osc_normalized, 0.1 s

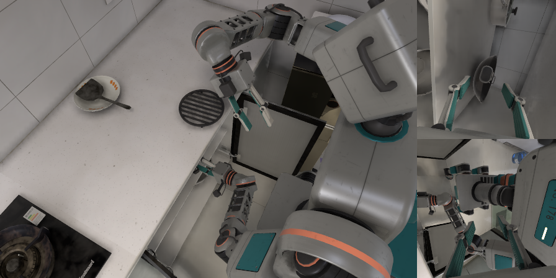R 358 -12 636, -64 13 -76, -77 -19 61, 60. L 596 -14 144, 95 -9 -29, 29 -2 96, 81. Camera 241 464 1333, 26 -44 -86, -88 -47 -3

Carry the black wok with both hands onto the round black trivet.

[0.007, 0.042, -0.014, 0.026, 0.046, -0.049, 0.17, 0.077, -0.004, -0.033, 0.016, -0.010, -0.002, -0.12]
